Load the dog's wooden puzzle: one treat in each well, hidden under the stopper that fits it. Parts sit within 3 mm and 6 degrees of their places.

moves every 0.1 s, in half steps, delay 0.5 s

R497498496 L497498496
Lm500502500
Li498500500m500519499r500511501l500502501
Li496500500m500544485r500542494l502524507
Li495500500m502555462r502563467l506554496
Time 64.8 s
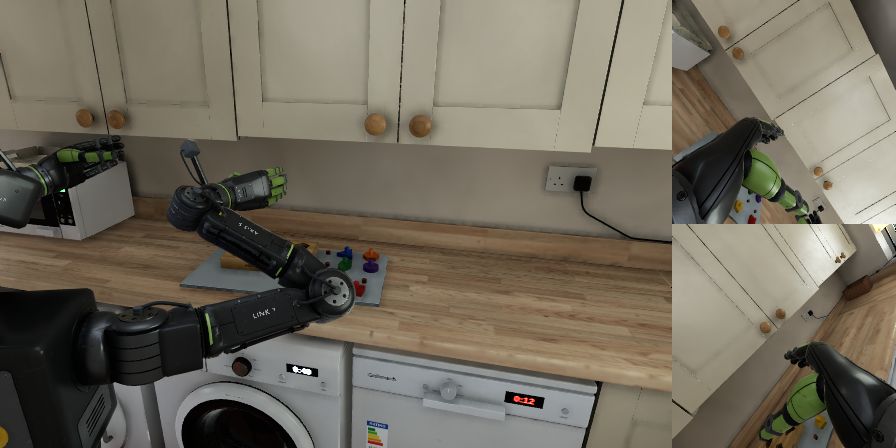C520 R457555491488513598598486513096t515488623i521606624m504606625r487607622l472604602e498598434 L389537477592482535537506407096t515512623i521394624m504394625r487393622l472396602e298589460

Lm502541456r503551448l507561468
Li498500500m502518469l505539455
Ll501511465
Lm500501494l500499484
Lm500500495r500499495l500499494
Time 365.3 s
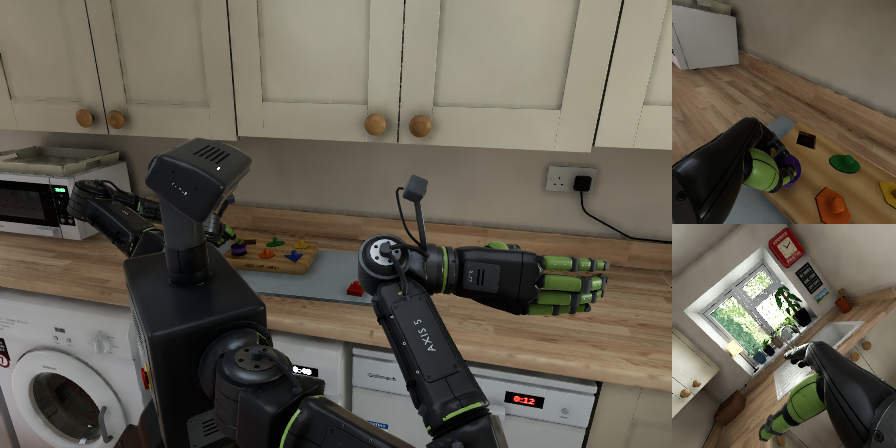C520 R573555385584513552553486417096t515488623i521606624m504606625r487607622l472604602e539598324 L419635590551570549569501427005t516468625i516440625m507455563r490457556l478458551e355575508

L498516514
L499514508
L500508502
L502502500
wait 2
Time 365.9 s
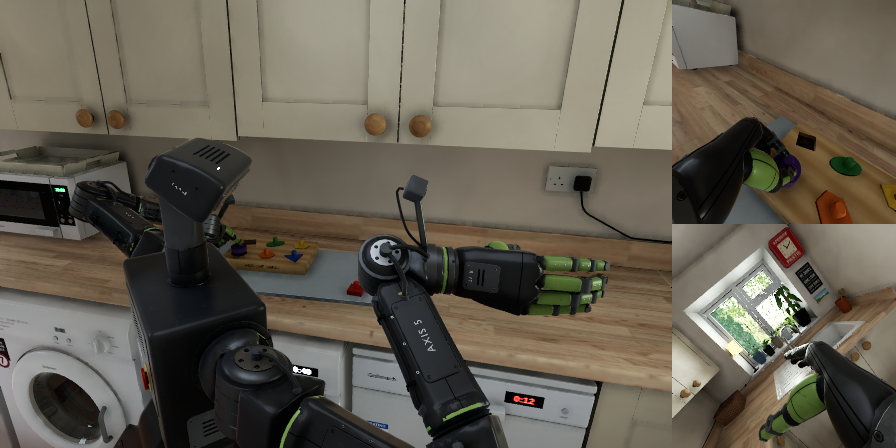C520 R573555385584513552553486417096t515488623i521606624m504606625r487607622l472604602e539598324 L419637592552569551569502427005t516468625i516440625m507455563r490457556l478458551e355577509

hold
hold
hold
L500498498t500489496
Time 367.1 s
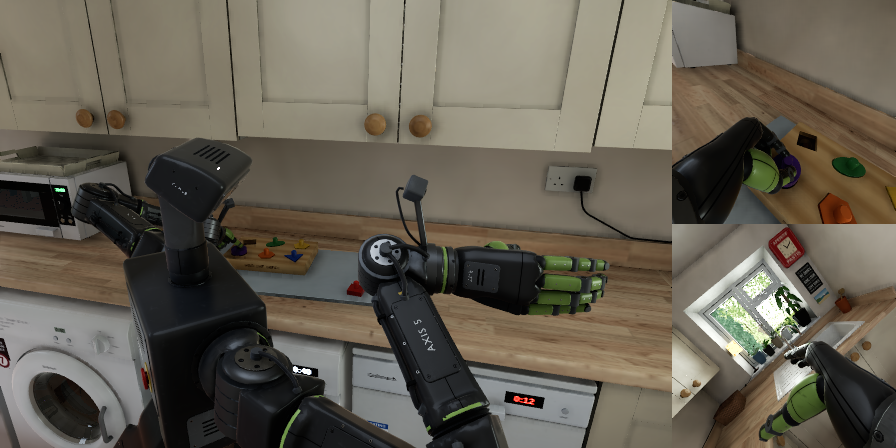C520 R573555385584513552553486417096t515488623i521606624m504606625r487607622l472604602e539598324 L418639593552569551569502427005t516468624i516440625m507455563r490457556l478458551e356578510

L500510500
L500512498
L502492500
hold
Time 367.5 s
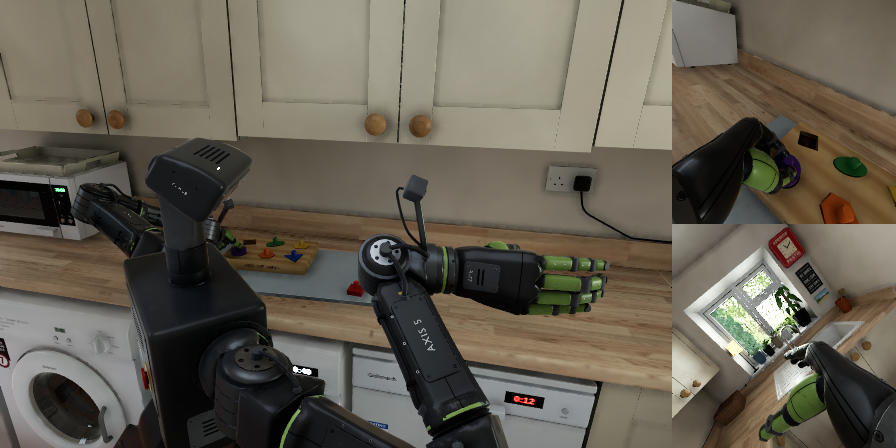C520 R573555385584513552553486417096t515488623i521606624m504606625r487607622l472604602e539598324 L418640593552568551569502428005t516468624i516441625m507455563r490457556l478458551e356578510

L500492500
hold
hold
hold
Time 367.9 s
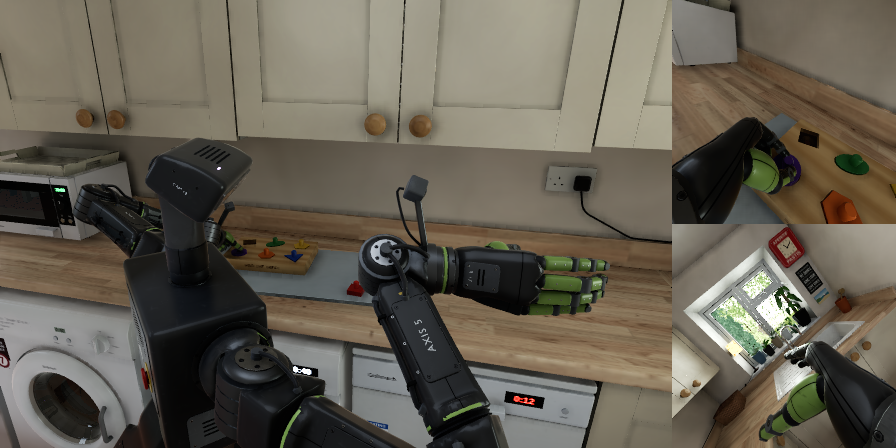C520 R573555385584513552553486417096t515488623i521606624m504606625r487607622l472604602e539598324 L418642593552569551569502427005t516468624i516440625m507455563r490457556l478458551e356579511

L500500500
L500502500
L502504500
L502504500
L500504500
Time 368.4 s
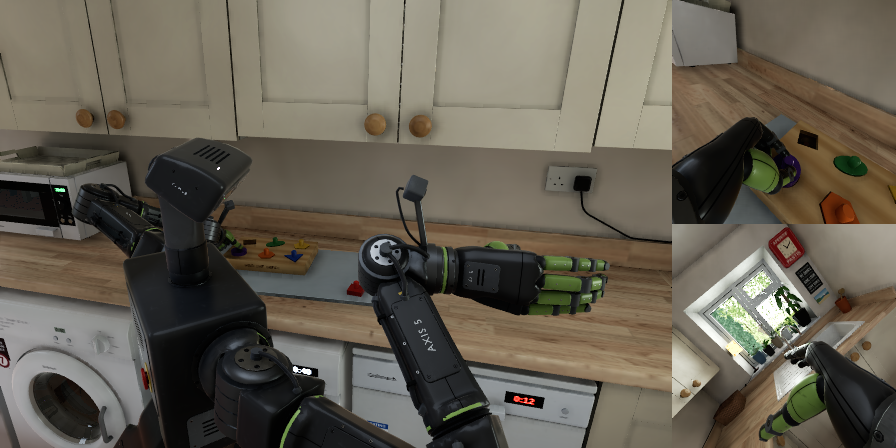C520 R573555385584513552553486417096t515488623i521606624m504606625r487607622l472604602e539598324 L418641594552569551569502428005t516468624i516440625m507455563r490457556l478458551e356578510

L500504500
L500504500
hold
L502500498
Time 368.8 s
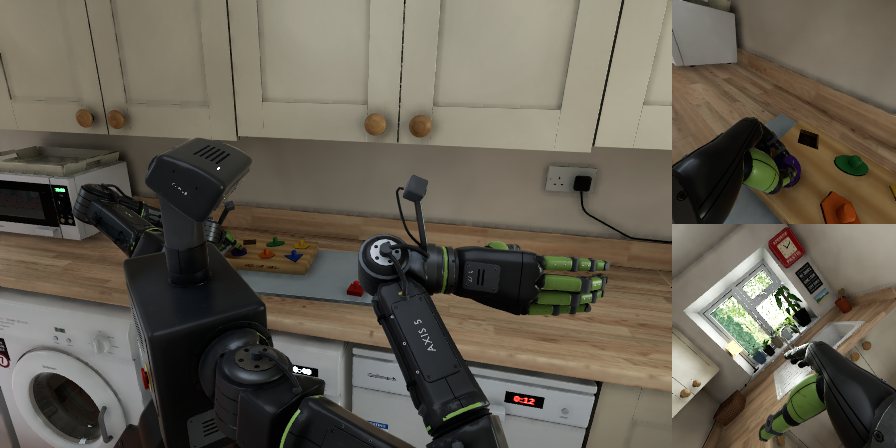C520 R573555385584513552553486417096t515488623i521606624m504606625r487607622l472604602e539598324 L418641594552569551569502427005t516468624i516440625m507455563r490457556l478458551e356579511

L502500498
hold
hold
L500498500t500493498i501507498
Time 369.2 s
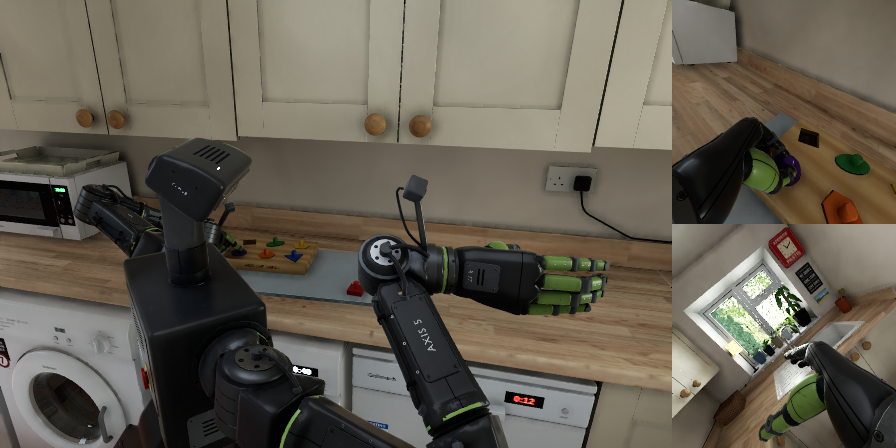C520 R573555385584513552553486417096t515488623i521606624m504606625r487607622l472604602e539598324 L418643594552569551569502427005t516468624i516440625m507455563r490457556l478458551e356579511

Lt500498500i500502500e495508497
L502496500t500502500i500498500
Lt500503500i500496500
Lt500506500i500493500m500500501r500500501l500500501
Lt500506500i499493500m500502504r500500503l501502503
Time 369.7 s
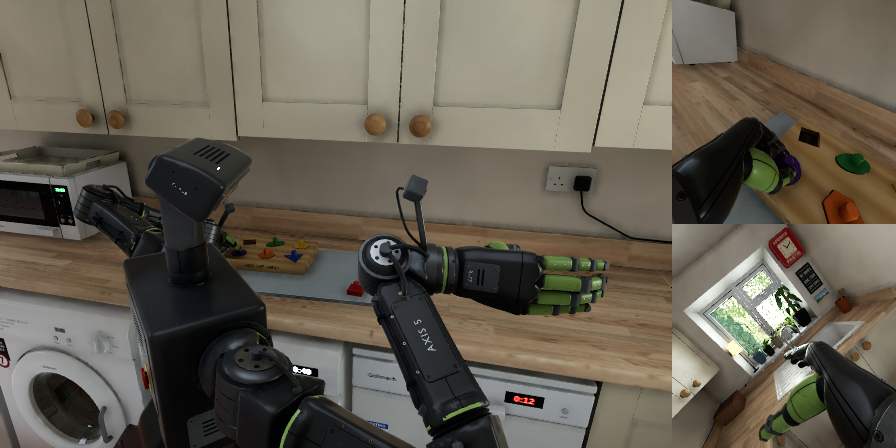C520 R573555385584513552553486417096t515488623i521606624m504606625r487607622l472604602e539598324 L418643594552569551569502428005t516468624i516440625m507455563r490457556l478458551e356579511

Lt500503500i499496500m500501507r500501503l500501503
Lm499502508r500502506l501502505
L502496500t500503500i500497500m499500506r500501504l500501503
L505478495m499500504r500500504l500500503
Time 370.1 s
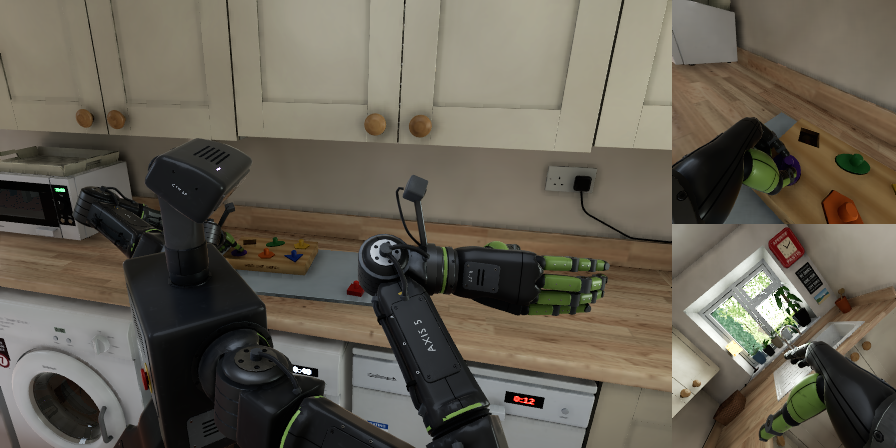C520 R573555385584513552553486417096t515488623i521606624m504606625r487607622l472604602e539598325 L418643594552569551569502428008t515470624i516438625m507455563r490457556l478458551e356580511

L516462489500502500500r500500502l500500502
L544464471500508500500i500499500m500499502r500500502
L573474452500512500500r500500502
L592482442500514500500r500500502l501500501
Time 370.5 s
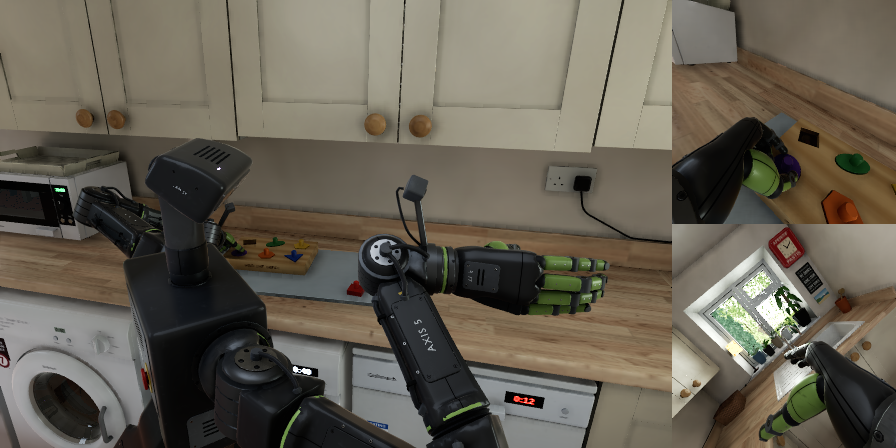C520 R573555385584513552553486417096t515488623i521606624m504606625r487607622l472604602e539598325 L418643594552569551569502428015t515475624i515432625m507457569r490459560l478460555e356580511

L596484442500514502500
L599488447498514502500r500501501
L602492455498514500500
L607494460498516500500
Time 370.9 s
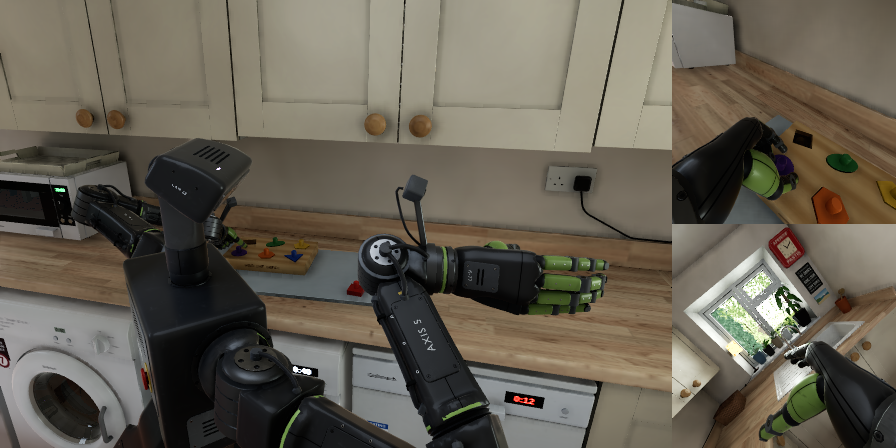C520 R573555385585513552553486417096t515488623i521606624m504606625r487607622l472604602e539598325 L422637591553569550567502426020t515477624i515429626m506457573r490459564l478461558e356579510

L607498460498516500500
L604500457500514500500
L602500453500514500500
L598502445500514500500
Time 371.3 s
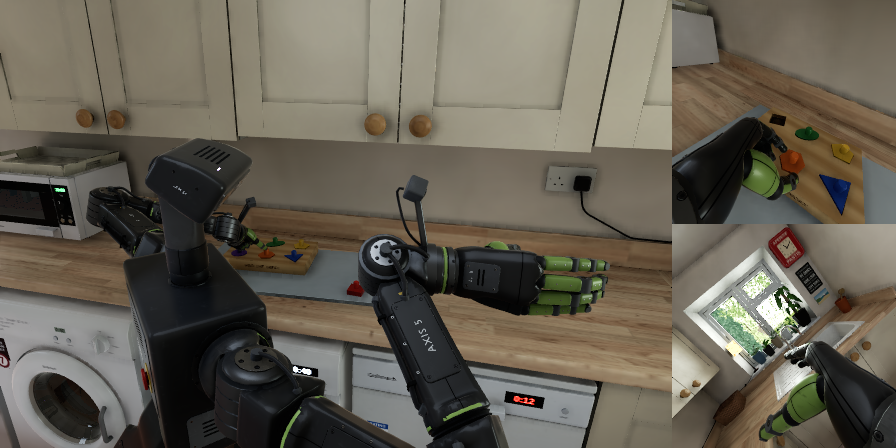C520 R573555385585513552553486417096t515488623i521606624m504606625r487607622l472604602e539598325 L443634579557569544559503420020t515478624i515428626m506456574r490459566l479461559e361583518

L594506440500512500500
L588512433500512500500
L583516428498514500500e595546525
L576520423498514500500
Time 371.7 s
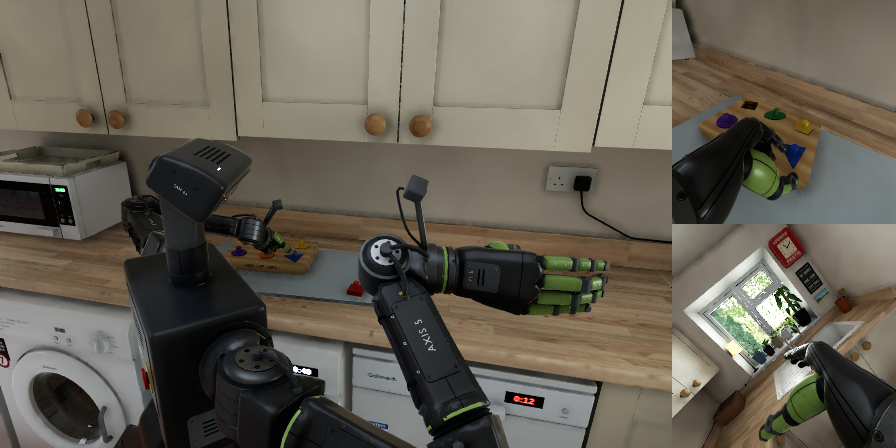C520 R573555385584513552553486417096t515488623i521606624m504606625r487607622l472604602e539598325 L465634570561570537550502414020t515478624i515428626m506456574r490460566l479461559e374594532

L570520422500514500500
L558518434500512500500
L547512452500510500500
L526506473
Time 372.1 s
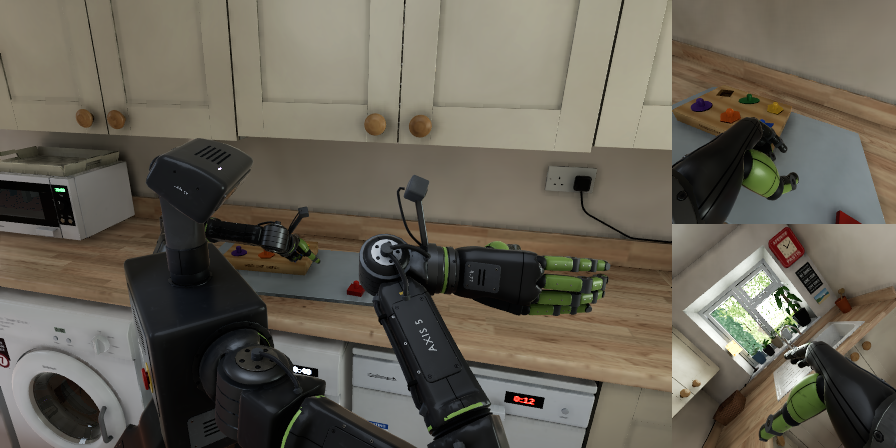C520 R573555385585513552553486417096t515488623i521606624m504606625r487607622l472604602e539598325 L486635557564570531542502409020t515478624i515428626m506456574r490460566l479461559e395606541

hold
hold
hold
hold
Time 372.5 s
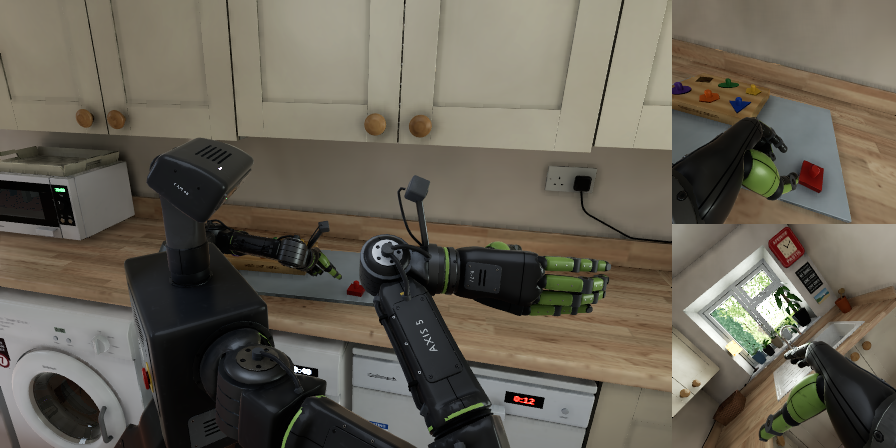C520 R573555385584513552553486417096t515488623i521606624m504606625r487607622l472604602e539598324 L502640541566571524533501405020t515478624i515428626m506456574r490460566l479461559e414616543

hold
hold
hold
hold
